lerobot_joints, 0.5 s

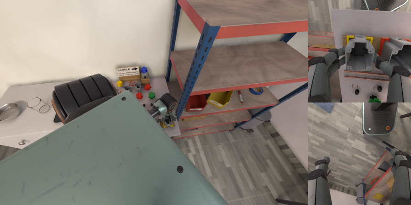R joints -46 9 138 6 -91 -83, 180 -255 99, 1 0 -100, 0 100 0, 126, tips 0 -75 146, 12 74 147, -12 74 147. L joints -11 5 110 8 -96 -28, 371 250 67, 6 -4 -100, -86 50 -8, 49, tips 0 33 145, 12 -33 146, -12 -33 147. Torso joints 927. Base. Head 51 57. Camera 93 54 795, 34 42 -84, 78 -63 0
{"right_j1.pos": -45.6, "right_j2.pos": 9.1, "right_j3.pos": 137.7, "right_j4.pos": 6.2, "right_j5.pos": -91.4, "right_j6.pos": -83.3, "right_grip.pos": 100, "right_thumb_x.pos": 0.0, "right_thumb_y.pos": -74.9, "right_thumb_z.pos": 145.6, "right_index_x.pos": 11.5, "right_index_y.pos": 73.6, "right_index_z.pos": 146.7, "right_middle_x.pos": -11.5, "right_middle_y.pos": 73.6, "right_middle_z.pos": 146.7, "left_j1.pos": -10.8, "left_j2.pos": 5.3, "left_j3.pos": 110.3, "left_j4.pos": 7.5, "left_j5.pos": -95.8, "left_j6.pos": -27.9, "left_grip.pos": 39, "left_thumb_x.pos": 0.0, "left_thumb_y.pos": 32.6, "left_thumb_z.pos": 145.3, "left_index_x.pos": 11.5, "left_index_y.pos": -33.1, "left_index_z.pos": 146.4, "left_middle_x.pos": -11.5, "left_middle_y.pos": -33.1, "left_middle_z.pos": 146.6, "t1.pos": 927.3, "forward.pos": 0.0, "left.pos": 0.0, "turn_left.pos": 0.0, "pan.pos": 51.2, "tilt.pos": 57.3}

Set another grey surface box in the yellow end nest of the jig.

{"right_j1.pos": -45.6, "right_j2.pos": 9.1, "right_j3.pos": 137.7, "right_j4.pos": 6.2, "right_j5.pos": -91.4, "right_j6.pos": -83.3, "right_grip.pos": 100, "right_thumb_x.pos": 0.0, "right_thumb_y.pos": -74.9, "right_thumb_z.pos": 145.6, "right_index_x.pos": 11.5, "right_index_y.pos": 73.6, "right_index_z.pos": 146.8, "right_middle_x.pos": -11.5, "right_middle_y.pos": 73.6, "right_middle_z.pos": 146.8, "left_j1.pos": -7.6, "left_j2.pos": 2.6, "left_j3.pos": 106.9, "left_j4.pos": 3.1, "left_j5.pos": -99.1, "left_j6.pos": -29.2, "left_grip.pos": 27, "left_thumb_x.pos": 0.0, "left_thumb_y.pos": 19.2, "left_thumb_z.pos": 142.4, "left_index_x.pos": 11.5, "left_index_y.pos": -22.2, "left_index_z.pos": 144.5, "left_middle_x.pos": -11.5, "left_middle_y.pos": -22.1, "left_middle_z.pos": 144.7, "t1.pos": 927.3, "forward.pos": 0.0, "left.pos": 0.1, "turn_left.pos": 0.0, "pan.pos": 51.1, "tilt.pos": 57.3}
